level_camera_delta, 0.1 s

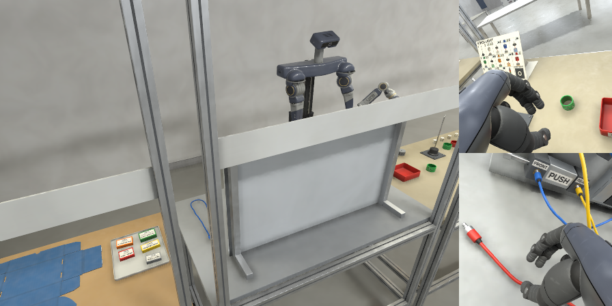R 643 1013 1602, 14 99 -2, -9 0 -100, 27, tips 15 26 124, 24 68 126, 6 68 125, -10 41 66, -22 40 59. L 1156 814 1953, 5 94 -33, -85 21 48, 27, tips 15 -26 124, 23 -68 125, 6 -68 126, -10 -41 66, -22 -39 60. Base. Camera 1917, -2 48 88, 100 5 0

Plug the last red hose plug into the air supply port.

R521496493499515501499t500499500i500500500m500500500r500500500l501500500 L500500500
